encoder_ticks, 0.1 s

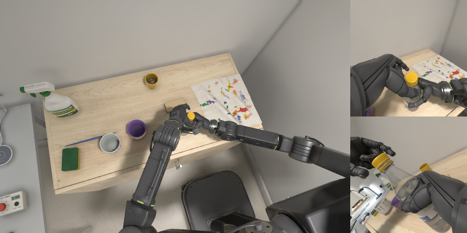R joints 28 3 -65 70 -146 -4 -101, 474 218 119, -7 99 -12, 100 8 0, 43, tips 13 14 104, 17 77 107, 3 64 106, -11 72 102, -23 77 91. L joints 19 64 -28 118 73 -46 39, 475 201 215, -7 -59 -80, -99 12 0, 36, tips 13 -6 105, 12 -73 105, 5 -37 62, -8 -34 55, -18 -33 50. Torso joints 807. Camera 272 404 956, 28 -19 -94, -30 -95 10
2368,2080,1305,2839,385,2004,896,43,13,14,104,17,77,107,3,64,106,-11,72,102,-23,77,91,2259,2773,1733,3388,2884,1526,2494,36,13,-6,105,12,-73,105,5,-37,62,-8,-34,55,-18,-33,50,807

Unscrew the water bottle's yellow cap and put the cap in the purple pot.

2368,2080,1305,2840,385,2005,895,29,16,56,89,18,61,108,4,49,101,-11,68,102,-23,74,92,2338,2743,1701,3322,3012,1440,2270,36,13,-7,104,12,-73,105,5,-37,62,-8,-34,55,-18,-33,49,807
